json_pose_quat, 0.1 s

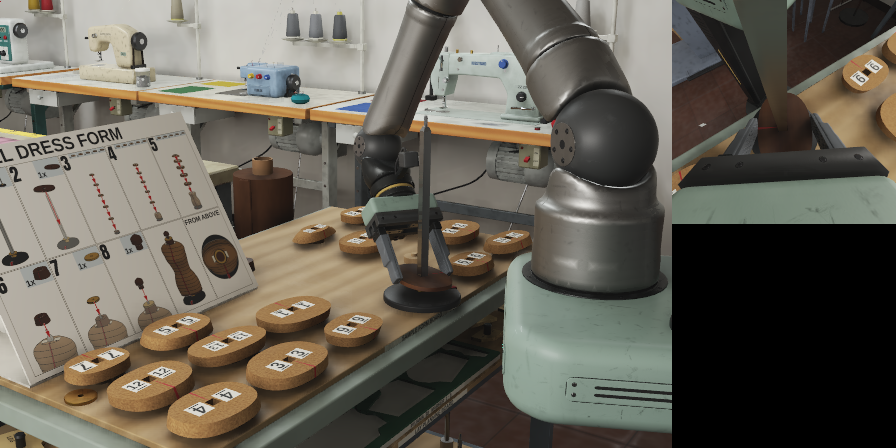R 264 -228 55, -38 59 -71, 82 57 3, 75. Base. Camera 147 1045 492, 18 -94 -27, -98 -19 -1
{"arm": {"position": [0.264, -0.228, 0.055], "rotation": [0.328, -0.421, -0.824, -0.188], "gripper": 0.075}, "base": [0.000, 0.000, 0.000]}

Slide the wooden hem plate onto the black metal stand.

{"arm": {"position": [0.264, -0.228, 0.054], "gripper": 0.087}}
